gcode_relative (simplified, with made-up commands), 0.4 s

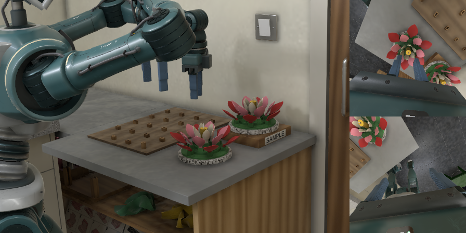R 322 -145 1148, 0 0 -100, 0 -100 0, 110. L 501 20 1056, -2 2 -100, 65 76 0, 32. Base. Camera -133 -1489 1472, 34 90 -28, 93 -37 -6

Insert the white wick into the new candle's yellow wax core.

T2 G91 G1 X-67.2 Y21.0 Z24.1 A0.0 B0.0 C0.0 S40.2
